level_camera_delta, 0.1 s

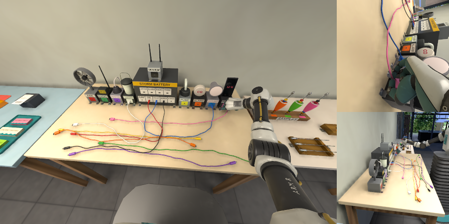R 393 556 543, 5 80 60, -100 0 9, 0, tips 20 38 105, 21 53 107, 7 45 62, -10 43 56, -22 42 51. Base. Camera 583, -1 73 68, 100 1 0

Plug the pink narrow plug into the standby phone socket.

R499499502501500500500t498502500i498499499m500499505r500499503l501498502 B500500500
